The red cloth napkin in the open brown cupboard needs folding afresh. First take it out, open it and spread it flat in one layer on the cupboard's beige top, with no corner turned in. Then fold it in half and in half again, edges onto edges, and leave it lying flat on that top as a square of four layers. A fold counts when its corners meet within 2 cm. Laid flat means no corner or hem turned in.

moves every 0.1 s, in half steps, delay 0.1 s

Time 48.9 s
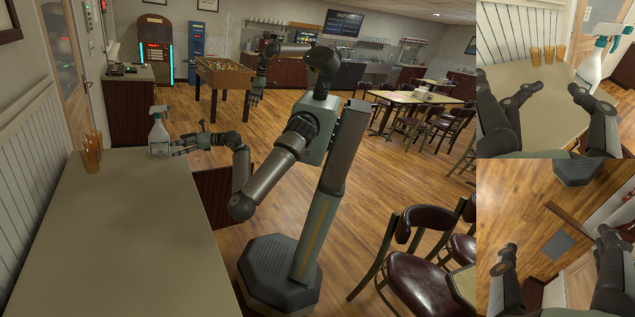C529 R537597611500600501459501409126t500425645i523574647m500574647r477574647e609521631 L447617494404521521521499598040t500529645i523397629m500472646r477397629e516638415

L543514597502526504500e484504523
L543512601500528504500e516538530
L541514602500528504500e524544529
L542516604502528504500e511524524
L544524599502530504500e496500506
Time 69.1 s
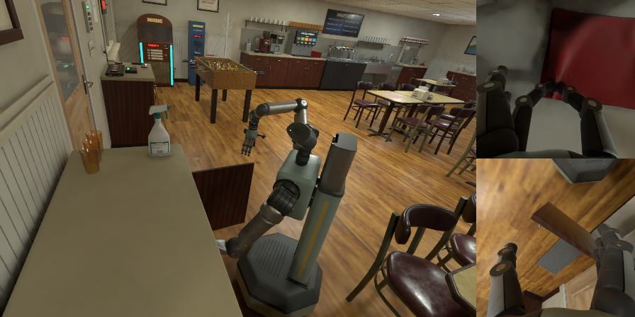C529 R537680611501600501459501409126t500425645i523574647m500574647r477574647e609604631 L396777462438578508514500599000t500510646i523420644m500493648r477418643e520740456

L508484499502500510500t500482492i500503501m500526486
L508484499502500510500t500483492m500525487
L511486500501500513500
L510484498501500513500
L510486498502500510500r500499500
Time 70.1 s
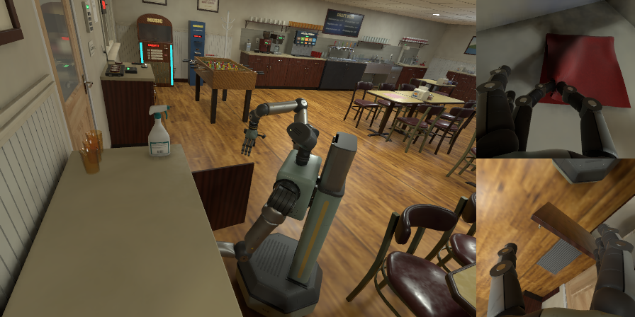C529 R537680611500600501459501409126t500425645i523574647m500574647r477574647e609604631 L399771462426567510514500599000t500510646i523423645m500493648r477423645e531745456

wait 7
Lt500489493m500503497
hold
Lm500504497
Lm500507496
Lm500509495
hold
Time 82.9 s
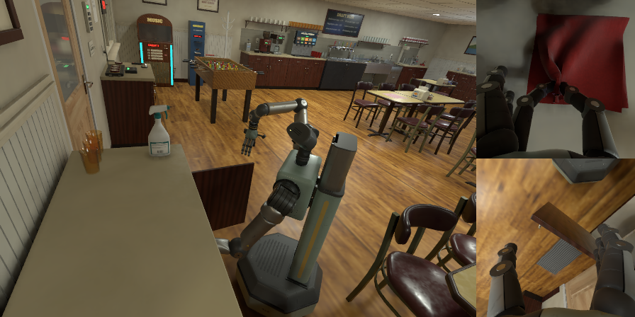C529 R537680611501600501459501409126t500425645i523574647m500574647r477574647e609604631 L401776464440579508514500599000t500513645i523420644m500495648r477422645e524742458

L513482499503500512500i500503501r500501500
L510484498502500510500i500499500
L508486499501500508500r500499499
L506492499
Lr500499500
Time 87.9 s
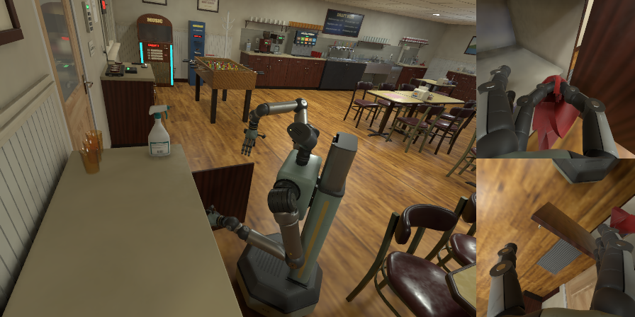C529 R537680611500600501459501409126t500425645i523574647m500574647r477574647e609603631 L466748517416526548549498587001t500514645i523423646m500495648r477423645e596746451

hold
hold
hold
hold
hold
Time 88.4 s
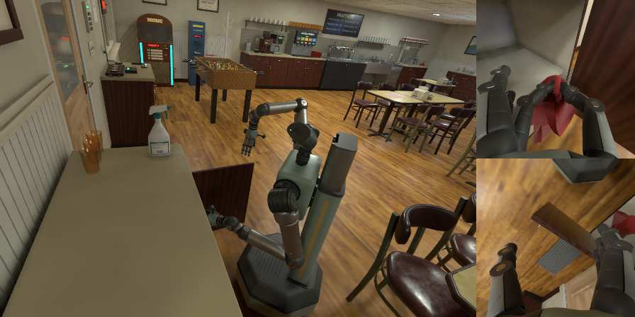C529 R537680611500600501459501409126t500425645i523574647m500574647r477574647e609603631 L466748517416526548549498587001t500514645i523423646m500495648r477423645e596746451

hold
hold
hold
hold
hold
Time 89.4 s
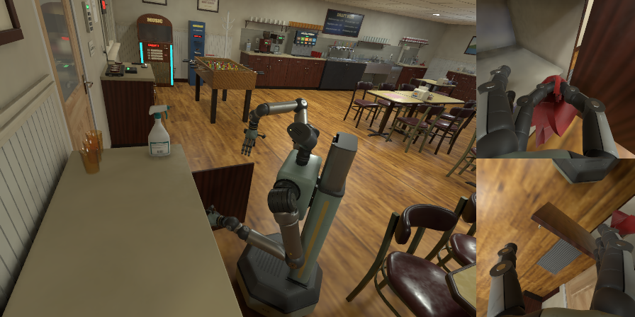C529 R537680611500600501459501409126t500425645i523574647m500574647r477574647e609603631 L466748517416526548549498587001t500514645i523423646m500495648r477423645e596746451

hold
hold
hold
hold
hold
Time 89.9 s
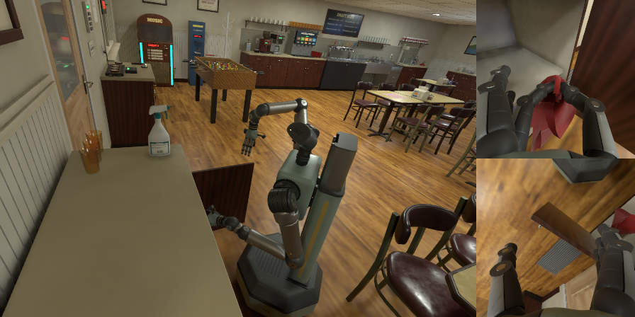C529 R537680611500600501459501409126t500425645i523574647m500574647r477574647e609603631 L466748517416526548549498587001t500514645i523423646m500495648r477423645e596746451

hold
hold
L508490514503506501500
L517480528504514505500
L523474536505518506500
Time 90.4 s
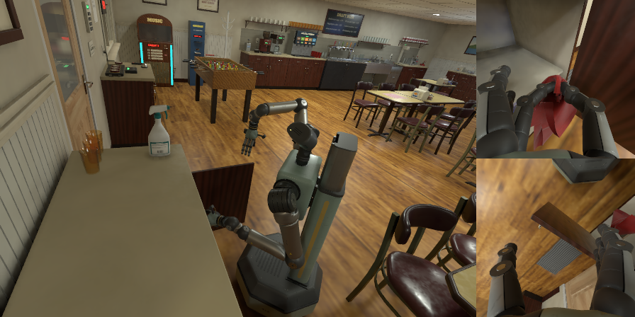C529 R537680611500600501459501409126t500425645i523574647m500574647r477574647e609603631 L467748518417525550551498586001t500514645i523423646m500495648r477423645e595746451

L524472540504522505500
L524470544504522505500
L524470544505522506500
L524470544505524506500
L525470541505524506500
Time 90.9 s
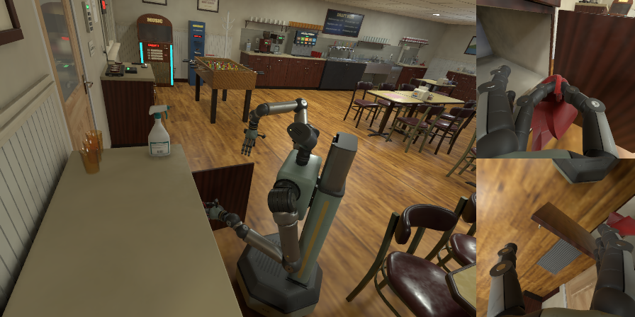C529 R537680611500600501459501409126t500425645i523574647m500574647r477574647e609603631 L473740530426519565566497575001t500514645i523423646m500495648r477423645e590747445

L520474535504518505500
L517478528503514503500
L511488515501510502500
hold
L500498500
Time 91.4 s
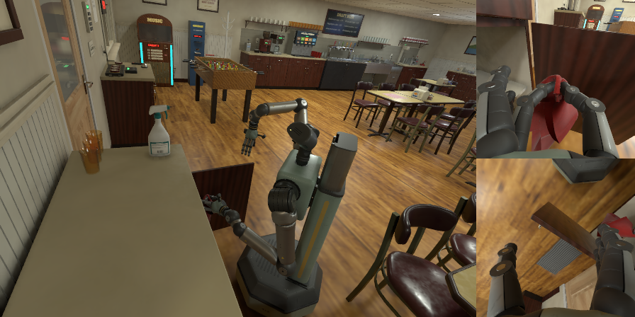C529 R537680611500600501459501409126t500425645i523574647m500574647r477574647e609603631 L477734538437514576577498564001t500514645i523423646m500495648r477423645e583748442

hold
hold
R502494499 L501496497
R501488497e500492500 L501490497e498490496
R501482497e498484501 L502482499e499482498
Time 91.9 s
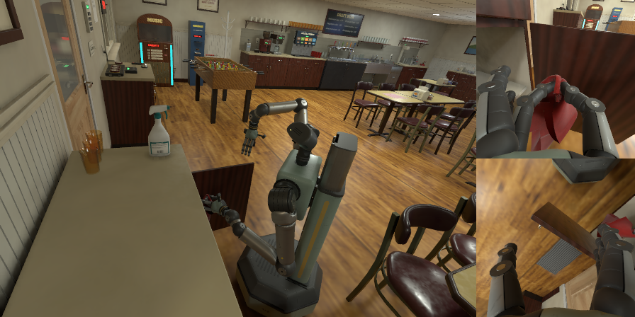C529 R537679611500600501459501409126t500425645i523574647m500574647r477574647e609603631 L477734538437514576577498564001t500514645i523423646m500495648r477423645e583748442

R502476499e498476501 L500476500e500476500
R502472499e498472501 L500472500e500470500
R499464498e498466501 L502464499e500464500
R501458497e500460500 L502458499e500460500
R502452499e501456497 L501452497e498458501
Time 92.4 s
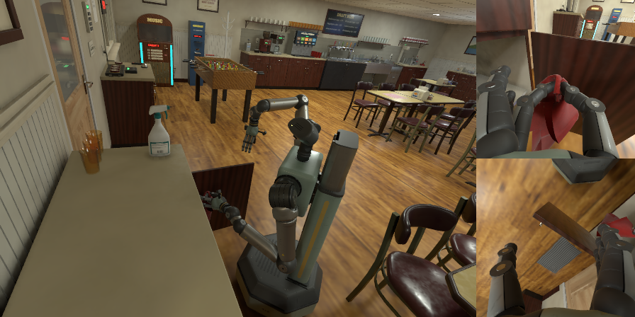C529 R537673611500600501459501409126t500425645i523574647m500574647r477574647e609597631 L477727539437514576577498564001t500514645i523423646m500495648r477423645e582741441

R502446499e500454496 L501446497e496458500
R501448497e498454496 L502446499e496458500
R501454497e500458500 L500454500e498458501
R502456499e498458501 L500458500e500458500
R502458499e498458501 L502458499e500458500
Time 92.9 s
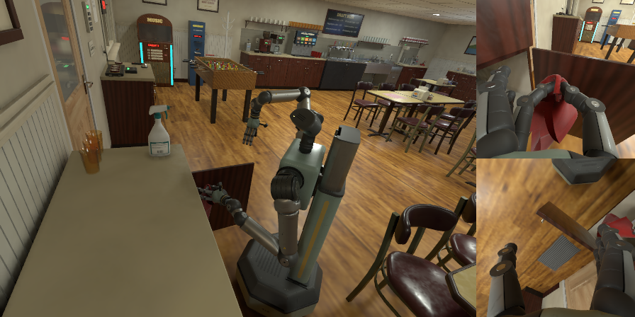C529 R537660611500600501459501409126t500425645i523574647m500574647r477574647e609584630 L477714539437514576577498564001t500514645i523423646m500495648r477423645e582729441

R501456497e500458500 L501456497e500458500
R501458497e500458500 L501456497e500460500
R500454500e499458498 L502454499e498458501
R502458499e498460501 L502458499e500460500
R502460499e498460501 L500460500e500458500
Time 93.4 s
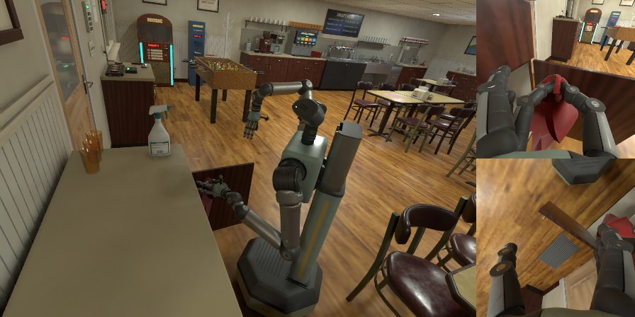C529 R537648611500600501459501409126t500425645i523574647m500574647r477574647e609573630 L477702539437514576577498564001t500514645i523423646m500495648r477423645e582718441

R501458497e498458501 L499458498e500458500
R501454497e499456498 L501454497e500458500
R501454497e500458500 L502454499e500458500
R502458499e498458501 L502458499e500458500
R502460499e498460501 L502460499e500458500
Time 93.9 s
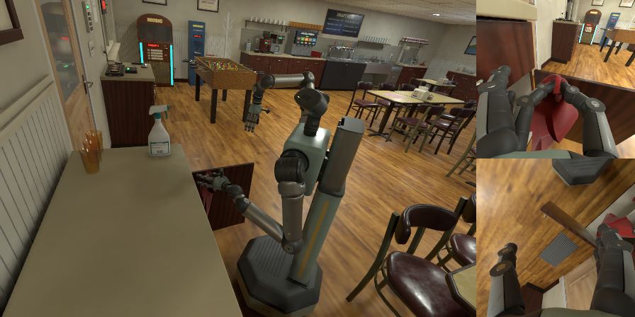C529 R537637611500600501459501409126t500425645i523574647m500574647r477574647e609562630 L477691539437514576577498564001t500514645i523423646m500495648r477423645e582707442

R502454499e500458500 L501456497e499458498
R501456497e500458500 L501456497e500458500
R501456497e498458501 L501456497e500458500
R501456497e500458500 L502456499e498458501
R502456499e500458500 L500456500e498458501
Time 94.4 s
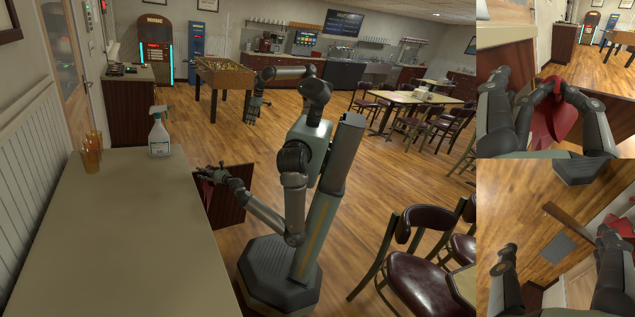C529 R537625611500600501459501409126t500425645i523574647m500574647r477574647e609550630 L477680538437514576577498564001t500514645i523423646m500495648r477423645e582695441

R502458499e498458501 L500458500e500458500
R502456499e498458501 L502456499e500458500
R501454497e499458498 L502454499e500458500
R501458497e500458500 L501458497e500458500
R501458497e500458500 L501458497e500458500
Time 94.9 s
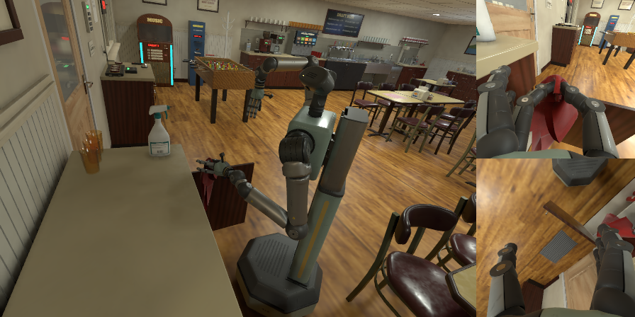C529 R537614611500600501459501409126t500425645i523574647m500574647r477574647e609539630 L477668539437514576577498564001t500514645i523423646m500495648r477423645e582684441

R501456497e500458500 L501456497e500458500
R501456497e500458500 L502456499e500458500
R504458498e498458501 L502458499e500458500
R502456499e500458500 L502456499e500458500
R502454499e500458500 L501454497e498458501
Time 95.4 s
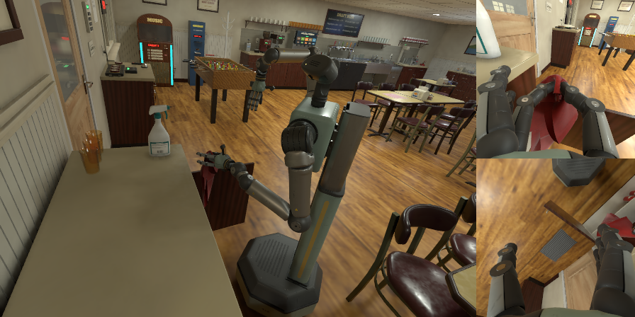C529 R537602611500600501459501409126t500425645i523574647m500574647r477574647e609527630 L477657539437514576577498564001t500514645i523423646m500495648r477423645e582672441

R501454497e498458501 L501454497e498458501
R501456497e498458501 L502456499e499458498
R501456497e500456500 L502456499e500458500
R501458497e500458500 L501458497e500458500
R503458497e500458500 L501458497e500458500
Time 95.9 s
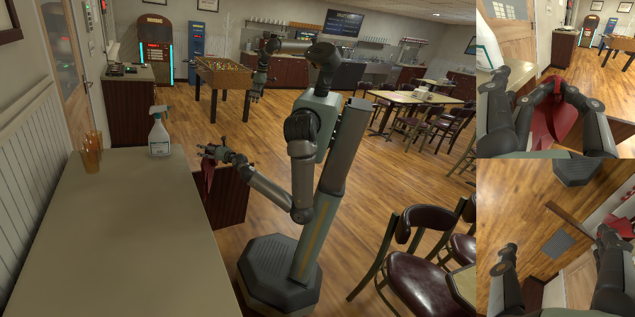C529 R537591611500600501459501409126t500425645i523574647m500574647r477574647e609516630 L477645539437514576577498564001t500514645i523423646m500495648r477423645e582661441

R504460498e499460503 L502460499e500458500
R502466499e497462503 L502466499e503458501
R501474497e497468503 L502472499e503464501
R501480497e498478501 L501480497e500476500
R501486497e500488500 L501486497e500488500
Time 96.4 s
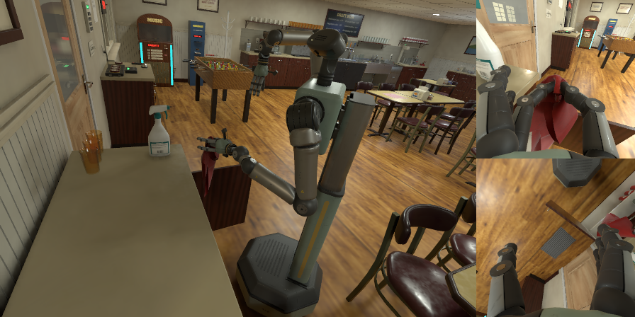C529 R537581611500600501459501409126t500425645i523574647m500574647r477574647e609505631 L477636539437514576577498564001t500514645i523423646m500495648r477423645e583649441

R501492497 Le498496501
hold
hold
R504494498 L502494499
R504486498e500490500 L502486499e498490501
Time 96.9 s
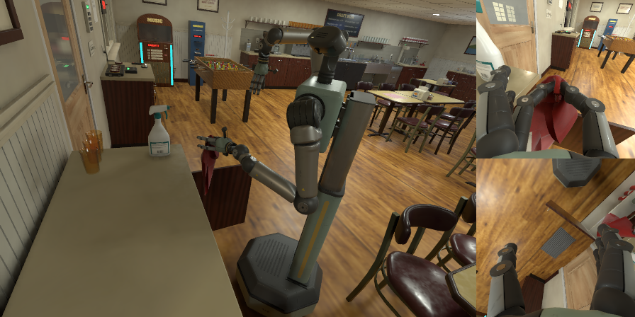C529 R537580611500600501459501409126t500425645i523574647m500574647r477574647e609504631 L477634539437514576577498564001t500514645i523423646m500495648r477423645e583648441

R501472497e498474501 L502472499e498474501
R501458497e497460499 L501458497e497462499
R501446497e500454496 L501446497e496458500
R501444497e500452496 L501444497e494458501
R501452497e499456498 L501452497e497458499
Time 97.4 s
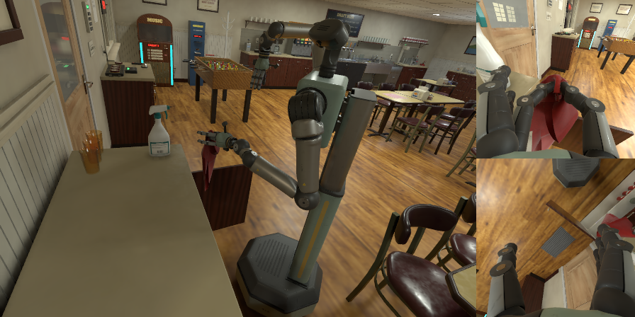C529 R537571611500600501459501409126t500425645i523574647m500574647r477574647e609496630 L477626539437514576577498564001t500514645i523423646m500495648r477423645e582641441

R504458498e498458501 L502458499e500458500
R504454498e500458500 L502456499e500458500
R502456499e498460501 L502458499e500458500
R501460497e498460501 L501458497e500458500
R501466497e497460503 L501464497e503456501
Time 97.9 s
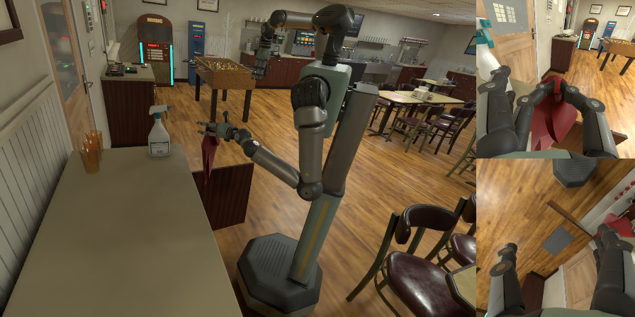C529 R537559611500600501459501409126t500425645i523574647m500574647r477574647e609484630 L477614539437514576577498564001t500514645i523423646m500495648r477423645e582629441

R501478497e497472503 L501478497e504468500
Le502488499
L502500499
L502498499
hold
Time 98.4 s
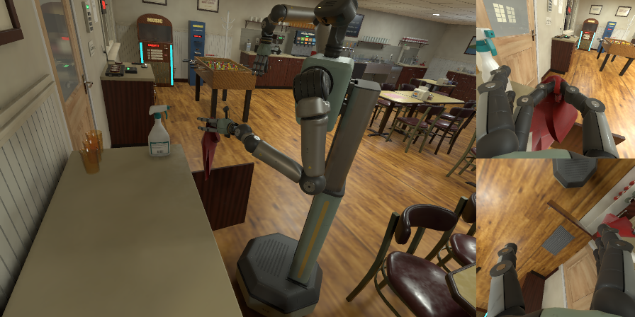C529 R537555611501600501459501409126t500425645i523574647m500574647r477574647e609479631 L477610539437514576577498564001t500514645i523423646m500495648r477423645e583623441

R503498497
hold
hold
hold
hold
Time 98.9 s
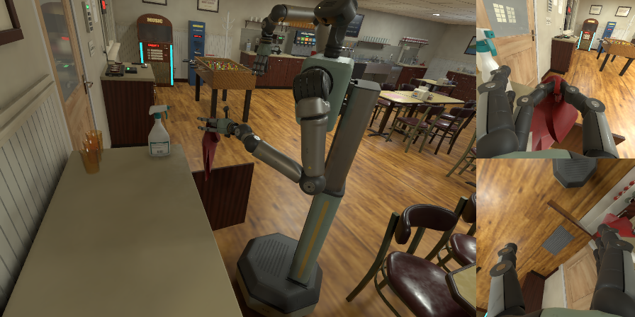C529 R537555611500600501459501409126t500425645i523574647m500574647r477574647e609479631 L477609539437514576577498564001t500514645i523423646m500495648r477423645e583623441

Ri500501500r500501500
Ri500508497r500508497
Ri500514493r500514493
Ri500524485r500524485
Ri500520487r500520487
Ri500515489r500515489
